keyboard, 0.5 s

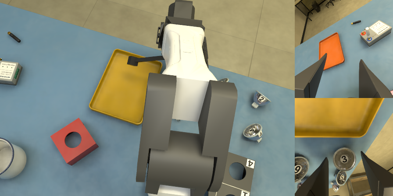R 102 617 325, 40 90 16, -6 -15 99, 75. L -528 530 267, 22 52 83, 62 58 -53, 75. Camera 644, 2 92 38, 100 -3 0

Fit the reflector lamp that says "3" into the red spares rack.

R> j1 x28
